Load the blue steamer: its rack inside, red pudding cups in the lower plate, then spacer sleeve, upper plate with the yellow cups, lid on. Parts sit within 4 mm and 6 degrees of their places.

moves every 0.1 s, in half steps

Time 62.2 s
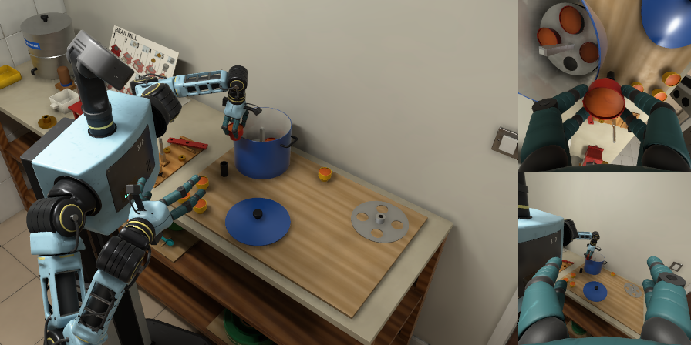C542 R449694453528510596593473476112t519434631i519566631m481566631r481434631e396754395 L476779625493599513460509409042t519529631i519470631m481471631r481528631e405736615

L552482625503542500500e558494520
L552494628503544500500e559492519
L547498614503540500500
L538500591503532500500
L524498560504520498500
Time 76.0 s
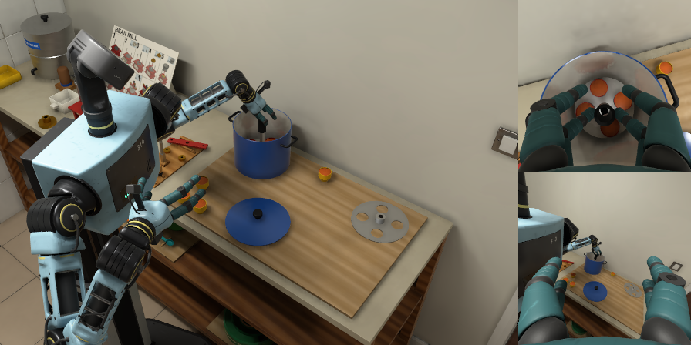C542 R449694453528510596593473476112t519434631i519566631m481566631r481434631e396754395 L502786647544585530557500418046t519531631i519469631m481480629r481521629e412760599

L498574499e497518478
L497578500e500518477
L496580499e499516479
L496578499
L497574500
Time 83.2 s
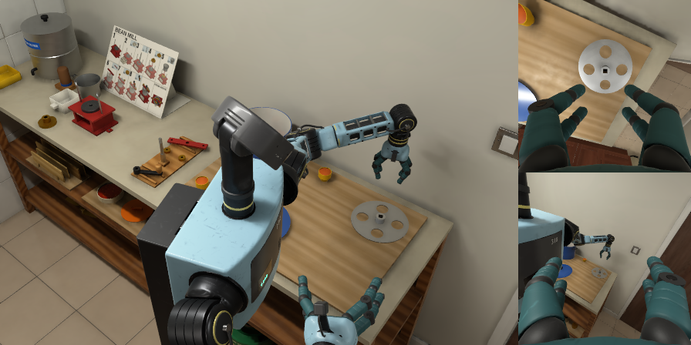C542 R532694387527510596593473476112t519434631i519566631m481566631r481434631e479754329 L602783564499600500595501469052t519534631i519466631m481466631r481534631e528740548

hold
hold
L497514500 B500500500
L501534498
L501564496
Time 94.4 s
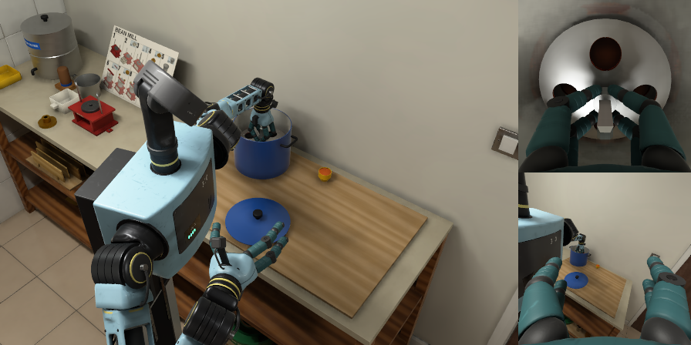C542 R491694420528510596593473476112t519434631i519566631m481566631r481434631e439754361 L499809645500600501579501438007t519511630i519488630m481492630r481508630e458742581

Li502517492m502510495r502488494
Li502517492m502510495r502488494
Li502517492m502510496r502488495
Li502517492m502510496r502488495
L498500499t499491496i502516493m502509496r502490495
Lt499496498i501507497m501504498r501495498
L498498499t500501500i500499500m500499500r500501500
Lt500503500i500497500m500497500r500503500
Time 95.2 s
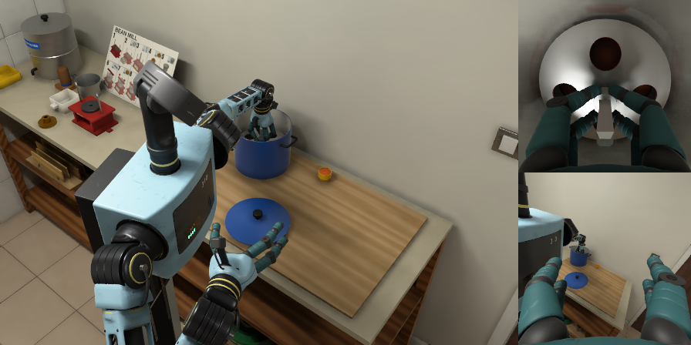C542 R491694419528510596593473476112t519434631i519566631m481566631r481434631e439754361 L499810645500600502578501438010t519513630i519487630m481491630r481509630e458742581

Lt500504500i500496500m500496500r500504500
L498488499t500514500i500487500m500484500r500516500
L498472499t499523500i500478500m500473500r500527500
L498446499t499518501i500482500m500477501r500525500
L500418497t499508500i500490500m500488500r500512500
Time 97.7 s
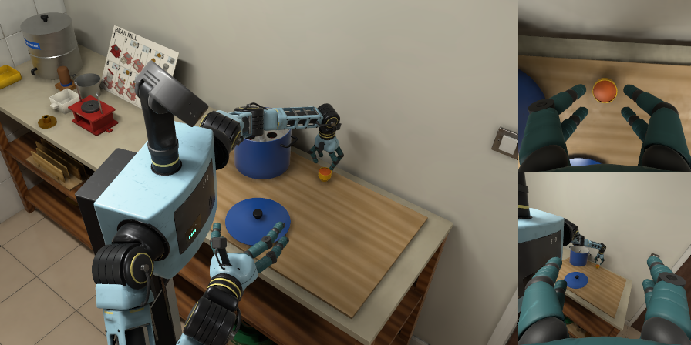C542 R492694420528510596593473476112t519434631i519566631m481566631r481434631e439754361 L559816619507599511581501442050t519533631i519467631m481467631r481533631e488742580

hold
hold
hold
hold
L498512499
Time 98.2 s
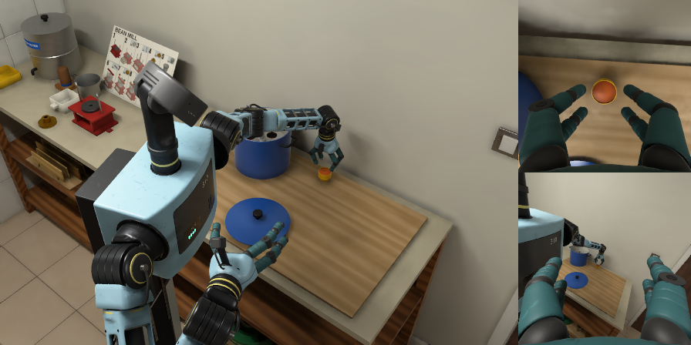C542 R491694420528510596593473476112t519434631i519566631m481566631r481434631e439754361 L559817619508599512581500442050t519533631i519467631m481467631r481533631e488742579

L498528499
L496544499
L496550499498500499500
L496550499
L497542498
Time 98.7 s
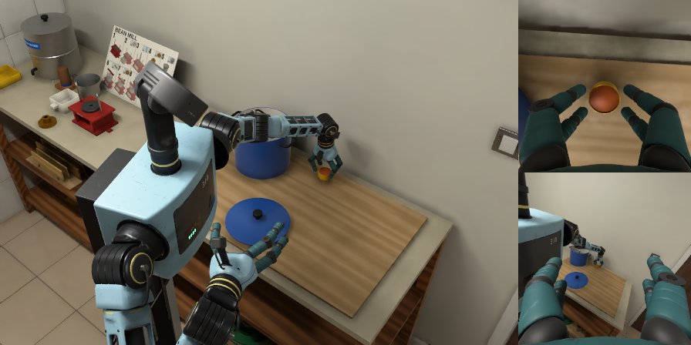C542 R491694420528510596593473476112t519434631i519566631m481566631r481434631e439754361 L558826619508599511581500442050t519533631i519467631m481467631r481533631e492745576

L497526498
L497512498
hold
hold
hold
Lt500495500i500505501m500505501r500495500
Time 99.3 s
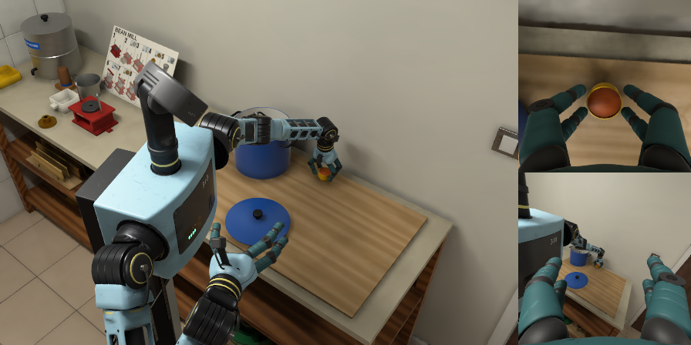C542 R491694420528510596593473476112t519434631i519566631m481566631r481434631e439754361 L558829619508599511581500442050t519533631i519467631m481467631r481533631e493746575

L498498499
Lt500495500i500505500m500505500r500495500
Lt500494500i500506500m500505500r500494500
Lt500494500i500506500m500506500r500494500
Lt500494500i500505500r500494500
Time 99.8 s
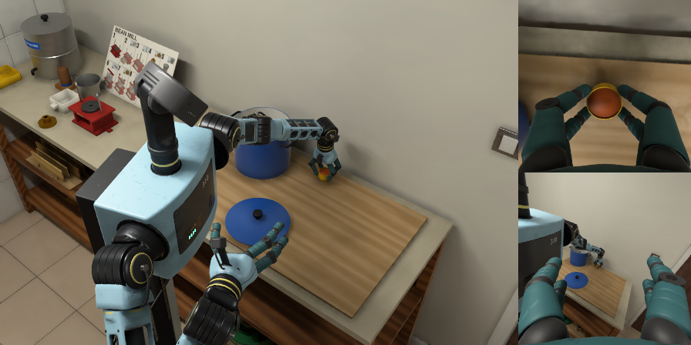C542 R491694420528510596593473476112t519434631i519566631m481566631r481434631e439754361 L558829619508599511581500442035t519525631i519474631m481474631r481526631e493746575

Lt500499500i500501500m500501500r500497500
Lt500496498i500506498m500505498r500494498
Lt500493498i500511497m500511497r500490497
Lt500491497i500515495m500515495r500486495
L498494499m500514496r500487496
L497478498i500514496
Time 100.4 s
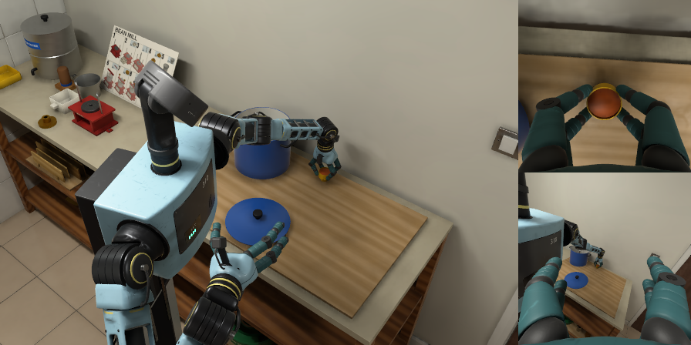C542 R491694420528510596593473476112t519434631i519566631m481566631r481434631e439754361 L558829619508599511581500442030t519523631i519476631m481476631r481523631e493746575

L500458497
L509432489
L520410478e480474522
L537398463500502500500e494472518
L548392452e509472512
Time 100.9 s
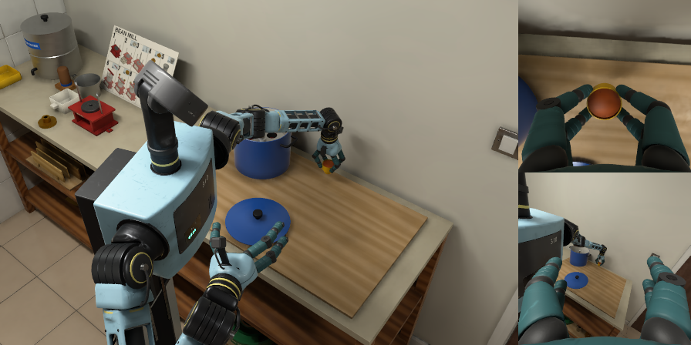C542 R491693420528510596593473476112t519434631i519566631m481566631r481434631e439754361 L562815616508599511581500442030t519522631i519476631m481476631r481523631e489742579

L556392445500504500500
L560392443
L561392441500504500500
L561392441500504500500
L560392443
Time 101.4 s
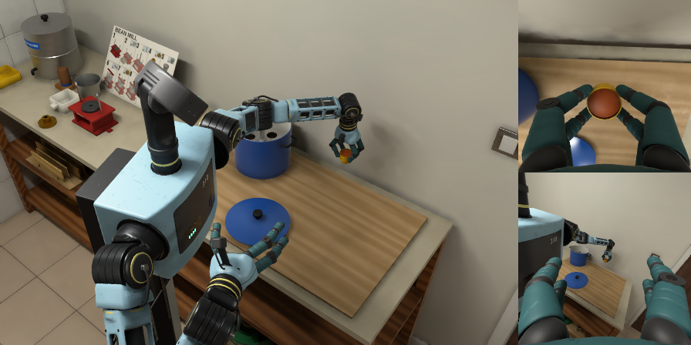C542 R492694420528510596593473476112t519434631i519566631m481566631r481434631e439754361 L575793604508599512580500440030t519522630i519477631m481476631r481523631e495735580

L555396447500504500500e553468488
L545412456
L532436466
L518462481
hold
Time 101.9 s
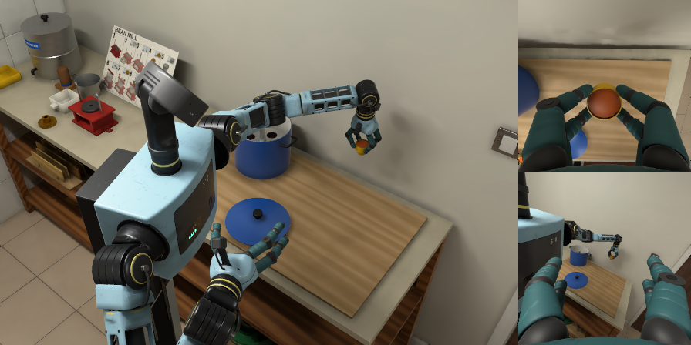C542 R492694419528510596593473476112t519434631i519566631m481566631r481434631e439754361 L584777596508599512579501438030t519522630i519477631m481476631r481523631e504729578

hold
hold
hold
hold
B498501500
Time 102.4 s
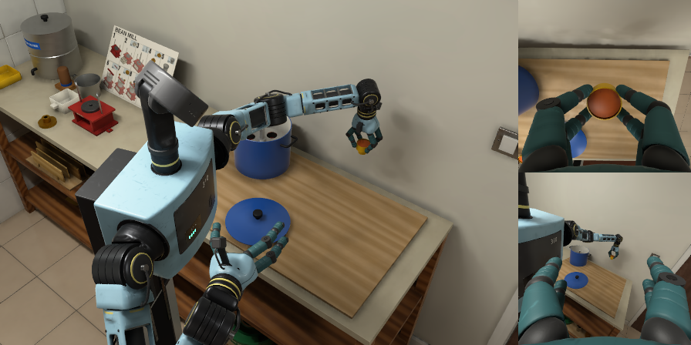C542 R491694420528510596593473476112t519434631i519566631m481566631r481434631e439754361 L585776595509599511579500438030t519522630i519477631m481476631r481523631e504729578

L497496498 B491503500
B482506500
B472509500
B462512500
B454514500
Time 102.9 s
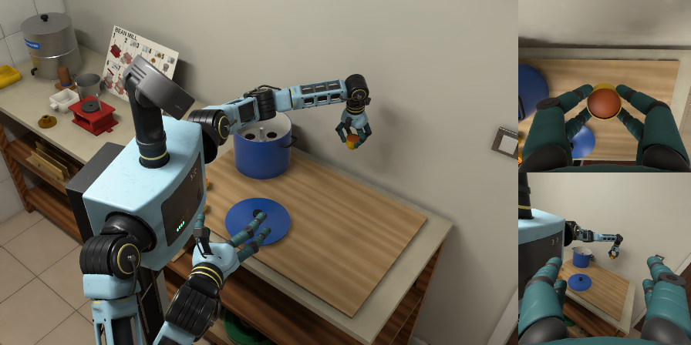C542 R481694428528510596593473476112t519434631i519566631m481566631r481434631e430755368 L574776603508599512579501438030t519522630i519477631m481476631r481523631e495729585

B447517500
B441519500
B437520499
B434521499
L496498499 B432522500
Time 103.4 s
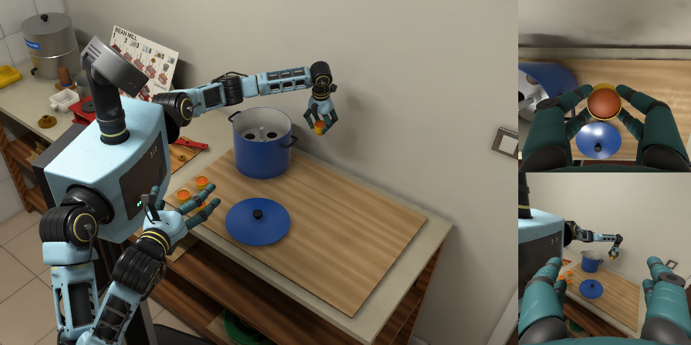C542 R454694449528510596593473476112t519434631i519566631m481566631r481434631e404754388 L548776624508599512579500438030t519522630i519477631m481476631r481523631e470729604

B432522500
B434521500
B437520500
B441519500
B447517500
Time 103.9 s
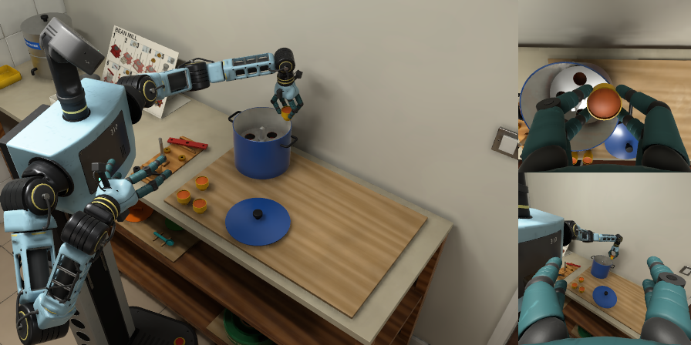C542 R427693471528510596593473476112t519434631i519566631m481566631r481434631e376754410 L520776646509599511579500438030t519522630i519477631m481476631r481523631e443729626

B454514500
B462512500
B470509499
B480506499
B490503500
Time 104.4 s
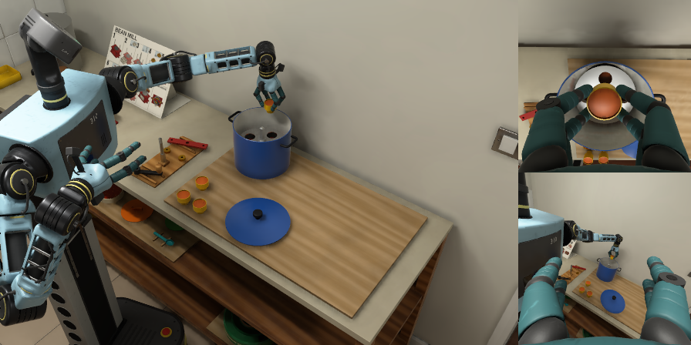C542 R413693481528510595593472476112t519434631i519566631m481566631r481434631e361754422 L507776656509599511578500438030t519522630i519477631m481476631r481523631e427729638

hold
hold
hold
hold
hold
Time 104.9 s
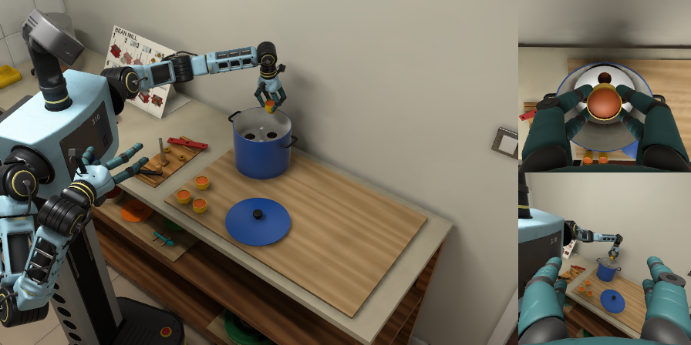C542 R414694480528510596593473476112t519434631i519566631m481566631r481434631e361754422 L508777656508599512578501438030t519522630i519477631m481476631r481523631e427729639

hold
hold
hold
L502516497
L505534497
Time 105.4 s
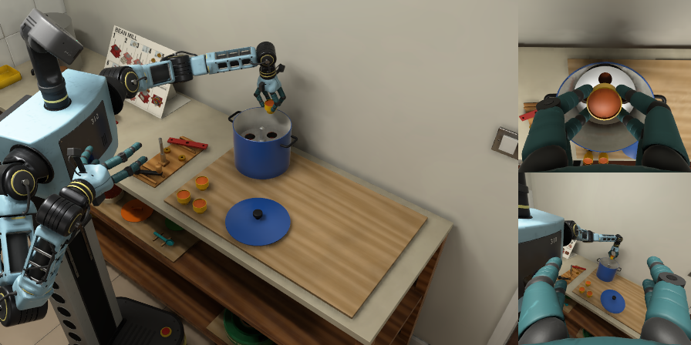C542 R413694481528510596593473476112t519434631i519566631m481566631r481434631e360754422 L507777656509599511578500438030t519522630i519477631m481476631r481523631e427730639

L504564498
L500584500
L500598500
L500600500
L500590500
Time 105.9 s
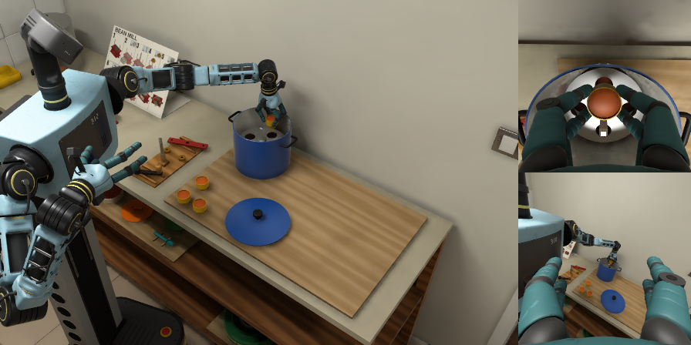C542 R413694481528510595593473476112t519434631i519566631m481566631r481434631e360754422 L508796656508599511578500438030t519522630i519477631m481476631r481523631e429735635

L499576502
L497556500
L497542500
L497532500
L497528500
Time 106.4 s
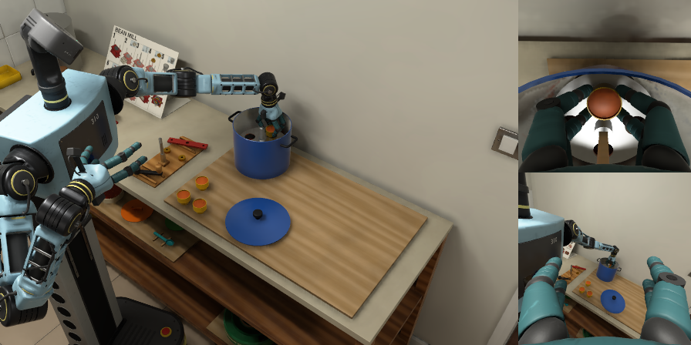C542 R413694481528510595593473476112t519434631i519566631m481566631r481434631e360754422 L509808657508599511578500438030t519522630i519477631m481476631r481523631e431739631

hold
L498508499
hold
hold
hold
L496496499t500497499i500507498m500507498r500494498
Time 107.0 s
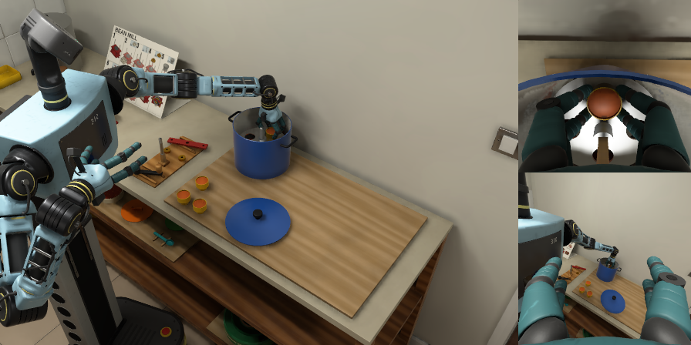C542 R413694481528510595593473476112t519434631i519566631m481566631r481434631e360754422 L509810657509599511578500438030t519522631i519477631m481476631r481523631e432740630

Lt499500500i500500501m500499500r500499500
Lt500502500i500498500m500498500r500502500
L498492499t500504500i500496500m500496500r500504500
L497480498t500504500i500496499m500496500r500504500
L495460496t500503500r500503500e491494511
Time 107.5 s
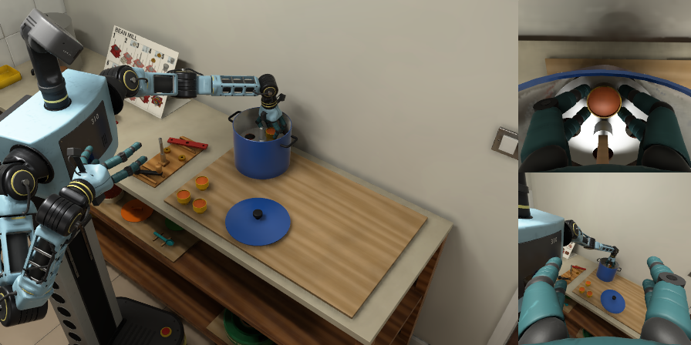C542 R413694481528510595593473476112t519434631i519566631m481566631r481434631e360754422 L509808657509599512579500438039t519527631i519472631m481472631r481527631e431740630

L494428495t500502500i500498500m500499500r500502500e484484523
L491398493m500499500r500502500e481474531
L481380485497498500500t500501500
L464380474494496501500
L436414452490490503500t500501500e439474549
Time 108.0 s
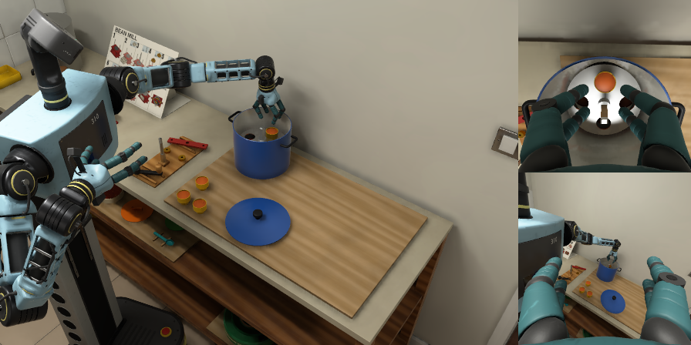C542 R413694481528510596593473476112t519434631i519566631m481566631r481434631e360754422 L506787654509599510579499439042t519529631i519471631m481471631r481529631e426734637

L408450430488486506500e421504539
L389480418487482507500e411538522
L380492416487480507500
L379498418485480509500
L379504418484480508500e410540501
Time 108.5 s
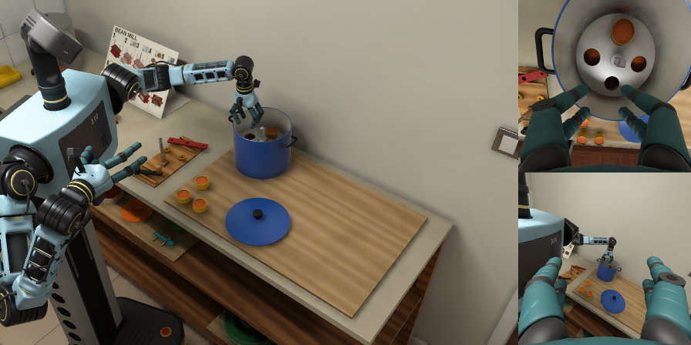C542 R413694481528510596593473476112t519434631i519566631m481566631r481434631e361754422 L486783639505600503586497449042t519529631i519471631m481471631r481529631e407741642

L382518417485480509500e409518505
L385532417485480509500e409514502
L391552422487480510500
L397570427487482510500
L406588432488484509500
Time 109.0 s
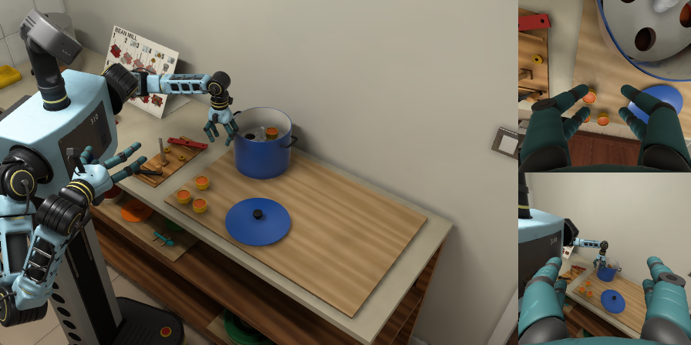C542 R413694481528510596593473476112t519434631i519566631m481566631r481434631e361754422 L461793621500600494593498462042t519529631i519471631m481471631r481529631e388746641

L413598436489484507500
L417602440489486507500e426530462
L422598444491486505500e430534453
L435582454492490504500
L452560465495492503500
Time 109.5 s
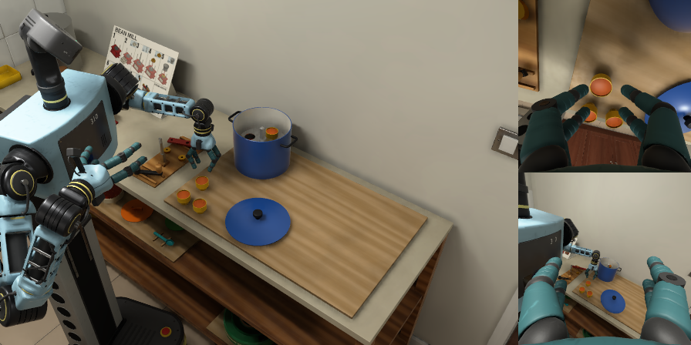C542 R413694480528510596593473476112t519434631i519566631m481566631r481434631e361754422 L445813609497599488596499472042t519529631i519471631m481471631r481529631e373753633

L470534479
hold
hold
hold
L499500502
hold
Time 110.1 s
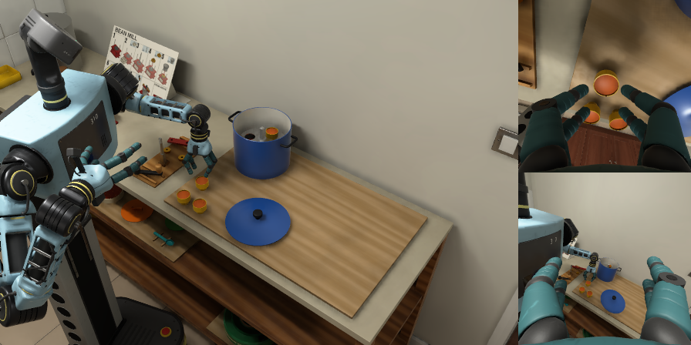C542 R413694480528510596593473476112t519434631i519566631m481566631r481434631e361754422 L443816607496599487596500473042t519529631i519471631m481471631r481529631e371753631

L500508500t500504500i500496500m500496500r500504500
L501522498498498499500
L502538497
L501552496
L500556497
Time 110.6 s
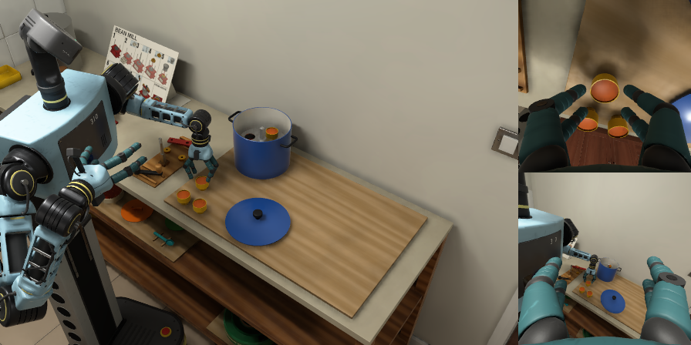C542 R413694480528510596593473476112t519434631i519566631m481566631r481434631e361754422 L443821607496599486596500474049t519533631i519467631m481467631r481533631e371755630

L498552499
L500536500
L499520502
hold
hold
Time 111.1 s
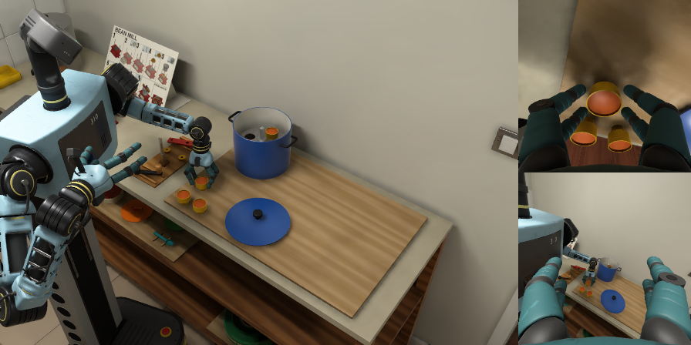C542 R413694480528510596593473476112t519434631i519566631m481566631r481434631e361754422 L443829607497599486596500474050t519533631i519467631m481467631r481533631e373756629

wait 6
Lt500495500i500505500m500505500r500495500
hold
Li500505500r500495500
Lt500496500i500505500m500505500r500495500
Lt500496500i500505500m500504500r500495500
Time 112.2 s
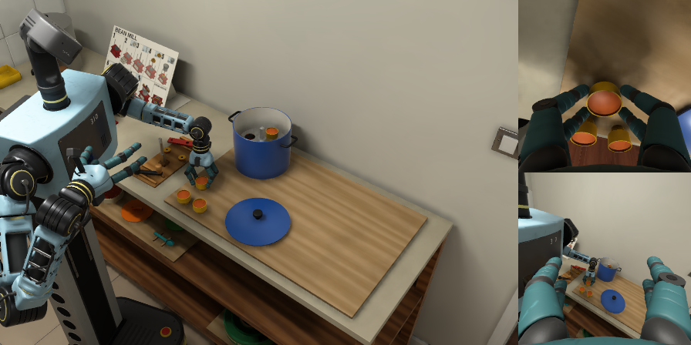C542 R413694480528510596593473476112t519434631i519566631m481566631r481434631e361754422 L443829607497599486596500474040t519528631i519472631m481472631r481528631e372756629

Lt500496500i500505500m500505500r500495500
Lt500496500i500505500m500504500r500495500
Lt500501500i500501500m500500501r500499500
Lt500497500i500505499m500505499r500495499
L499500502t500494498i500511497m500510497r500490497
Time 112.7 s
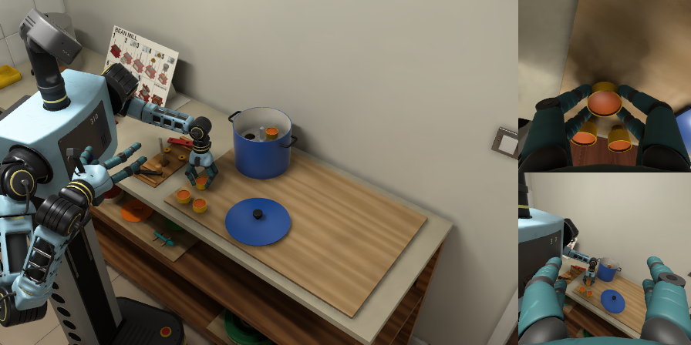C542 R413694480528510596593473476112t519434631i519566631m481566631r481434631e361754422 L443829607497599486596500474034t519525631i519475631m481475631r481525631e372756629

Lt500491498i500514496m500514496r500486496
Lm500512496
L500488500
L500470500m500511497
L508444503500496500500
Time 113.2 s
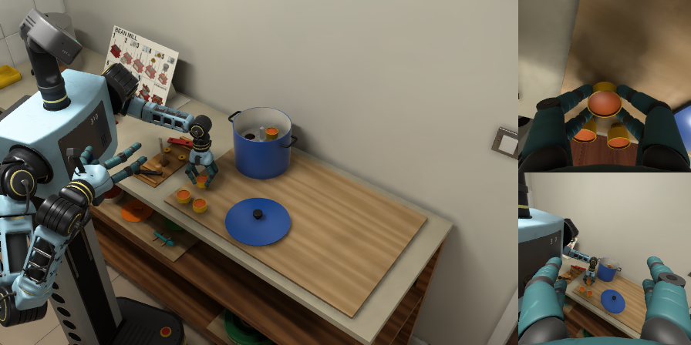C542 R413694480528510596593473476112t519434631i519566631m481566631r481434631e361754422 L444826607497599486596500474031t519523630i519477631m481477630r481523631e372756630

L520420510502488501500e507496508
L539404518502480501500
L556396526502470501500
L569392532502464501500
L577390535503460500500e573492524
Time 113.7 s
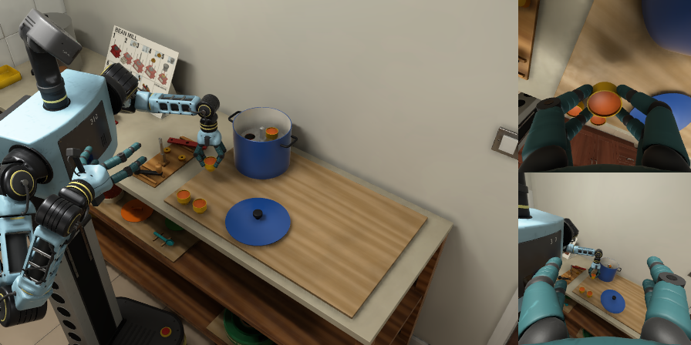C542 R413694480528510596593473476112t519434631i519566631m481566631r481434631e361754422 L454806611499599487600500492031t519523630i519477631m481477630r481523631e378756632

L578390536503460500500e581464543
L578392536503460500500e583444553
L580396537500458500500e585430554
L586404537500456500500e585436541
L589420539501454498500
